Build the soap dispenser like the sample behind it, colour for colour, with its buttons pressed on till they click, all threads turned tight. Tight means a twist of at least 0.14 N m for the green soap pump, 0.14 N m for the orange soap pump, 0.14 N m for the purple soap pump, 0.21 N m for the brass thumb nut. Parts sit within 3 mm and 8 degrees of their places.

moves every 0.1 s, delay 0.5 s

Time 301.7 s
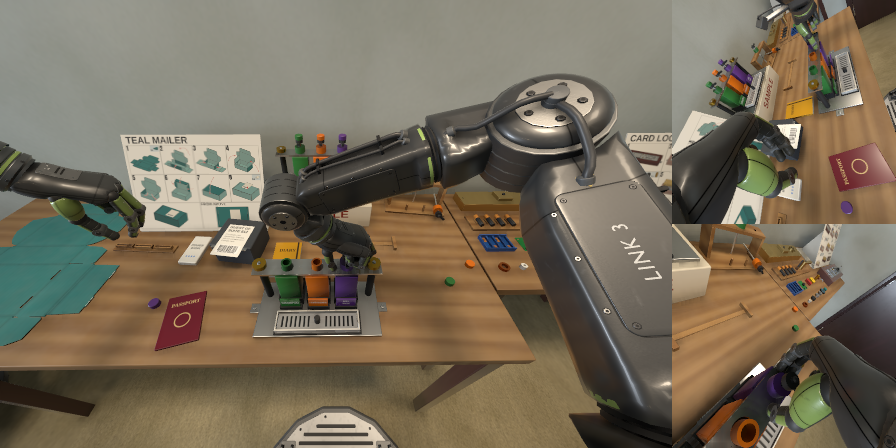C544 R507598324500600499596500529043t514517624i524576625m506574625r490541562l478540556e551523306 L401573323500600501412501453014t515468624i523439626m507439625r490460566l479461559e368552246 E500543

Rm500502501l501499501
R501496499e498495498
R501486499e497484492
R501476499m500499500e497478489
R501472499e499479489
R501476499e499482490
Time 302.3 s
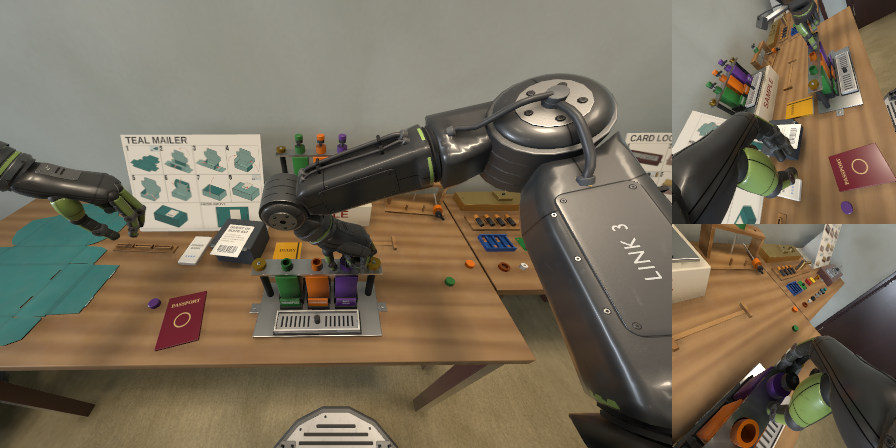C544 R507598324500600499596500529042t515518624i524575625m506576625r490540566l479540559e551523306 L401573323500600501412501453014t515468624i523439626m507439625r490460566l479461559e368552246 E500543

R502487499e498489493
hold
R501499499
hold
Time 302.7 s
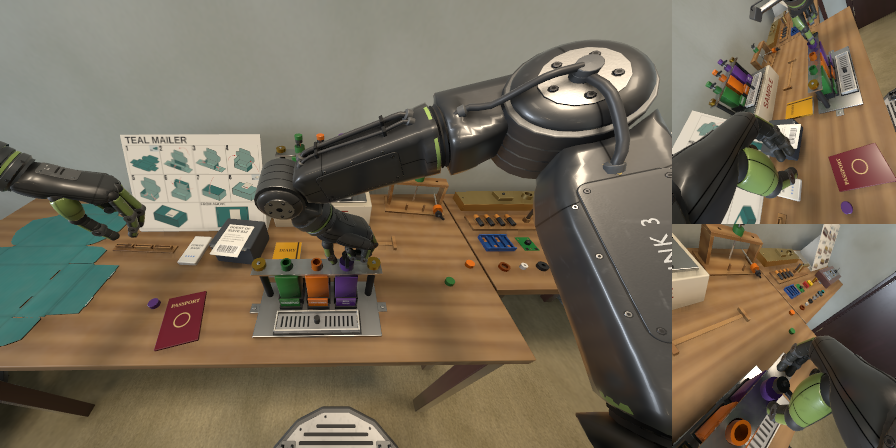C544 R506591324500600500596500529042t515518624i524575625m506576626r490540566l479539560e551518303 L401573323500600501412501453014t515468624i523439626m507439625r490460566l479461559e368552246 E500543

hold
Rt500495501i499506501m499493497
Rt500485502i496517502m499481485
Rt500476500i495524500m499471466
Rt500476498i494522497m500476460
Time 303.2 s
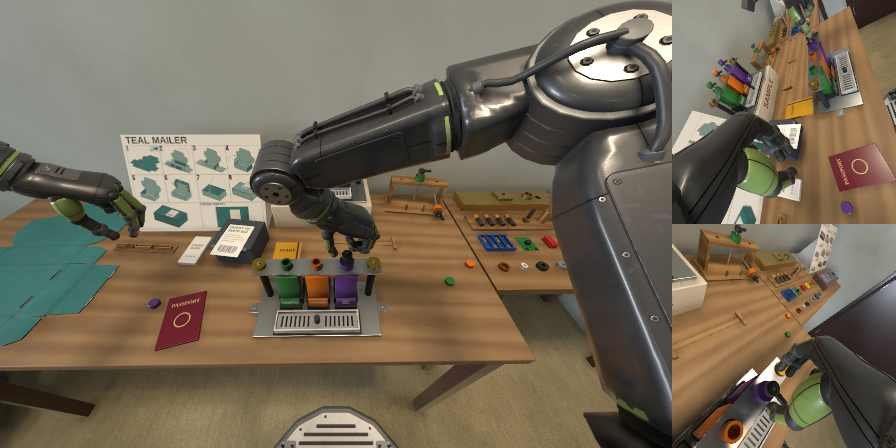C544 R507587324500600499596500529042t515518624i524575625m506576626r490540566l479539560e551512300 L401573323500600501412501453014t515468624i523439626m507439625r490460566l479461559e368552246 E500543

Ri495512497m501489468
Rt501493498i497505498m501497486
Rm501500494
Rm500501497
hold
